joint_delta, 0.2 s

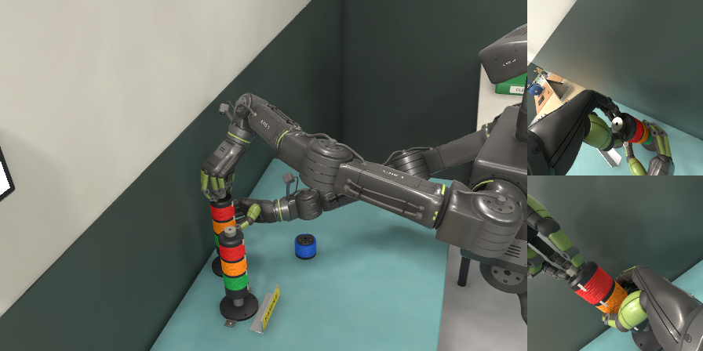R joints 58 -9 -69 47 -27 -20 162, 665 218 937, 34 92 -20, 94 -34 0, 50, tips 15 15 124, 21 78 125, 4 80 125, -12 79 122, -28 88 110. L joints 103 11 -104 44 71 -97 97, 664 220 1040, -1 0 -100, -37 -93 0, 24, tips 15 -26 124, 24 -65 125, 6 -65 125, -10 -40 66, -22 -39 59. Torso joints 402. Base. Camera -76 1110 1798, 48 -70 -53, -85 -53 -6

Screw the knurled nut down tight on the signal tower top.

R500500500500501500500485t503540487i499478495m500486497r500494499l500501500 L514526480550516534478496t500499500i500503500m500503500r500500500l500500500 B500500500
